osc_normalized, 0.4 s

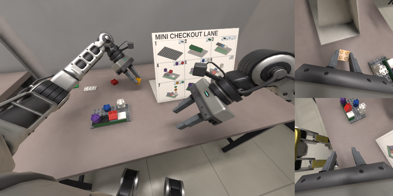R 307 -50 107, -12 58 -81, 98 20 0, 48. L 531 149 70, -8 -63 -77, -99 13 0, 30. Base. Camera 119 15 372, 68 13 -72, 19 -98 0

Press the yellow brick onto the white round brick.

[0.000, 0.000, 0.000, 0.000, 0.000, 0.000, 0.13, -0.466, 0.121, 0.141, -0.003, -0.002, 0.444, 1.00, 0.000, 0.000, 0.000]
